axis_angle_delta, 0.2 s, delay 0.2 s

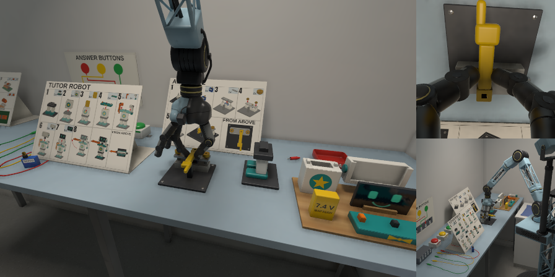R 673 -18 86, -1 2 -100, -31 95 2, 13, tips 0 -19 175, 30 99 174, 0 17 177, -30 97 175. Base. Camera 248 -341 369, 78 48 -41, 53 -85 0

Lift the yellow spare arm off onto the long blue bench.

position: -0.1 0.0 2.2; gripper: 0.0; thumb: 0.0 1.0 -0.4; index: 0.0 -0.5 0.1; middle: 0.0 -1.6 -0.6; ring: 0.0 -0.2 0.1
